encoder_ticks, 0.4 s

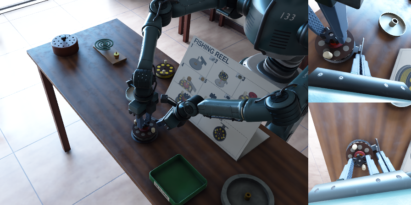R joints 86 20 -106 65 -86 73 -58, 564 -126 71, 0 0 -100, -97 -23 0, 37. L joints 77 8 -113 78 -109 24 -166, 488 -123 20, 24 -59 -77, -93 -36 0, 3. Torso joints 440. Base. Camera 1029 544 949, -44 -57 -69, -80 60 0
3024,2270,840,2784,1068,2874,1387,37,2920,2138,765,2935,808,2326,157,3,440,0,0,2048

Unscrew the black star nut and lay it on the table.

3017,2274,856,2789,1053,2880,802,0,2921,2138,765,2933,820,2326,147,0,440,0,0,2048
